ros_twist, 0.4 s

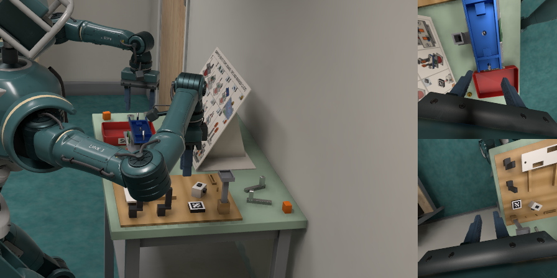R 368 -302 190, 0 0 -100, 28 96 0, 26. L 459 214 136, -1 -1 -100, -80 60 0, 64. Base. Camera -293 -1592 930, 44 80 -41, 89 -46 7

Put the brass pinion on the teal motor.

right_twist: {linear: {x: 0.000, y: 0.000, z: 0.000}, angular: {x: 0.00, y: 0.00, z: 0.00}}
right_gripper: {position: 0.026}
left_twist: {linear: {x: 0.175, y: 0.166, z: -0.071}, angular: {x: -0.01, y: -0.02, z: -1.30}}
left_gripper: {position: 0.064}
cmd_vel: {linear: {x: 0.000, y: 0.000}, angular: {z: 0.000}}
